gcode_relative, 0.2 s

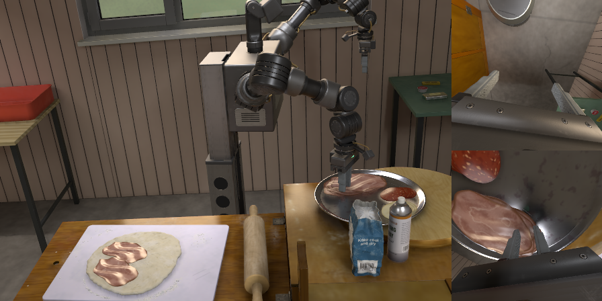R 394 -510 164, 0 0 -100, -41 -91 0, 27. L 478 296 308, 0 0 -100, 0 100 0, 110. Base. Camera 378 -1934 978, -22 88 -43, 98 20 -9

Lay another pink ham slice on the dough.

T1 G91 G1 X-0.2 Y-0.3 Z-5.2
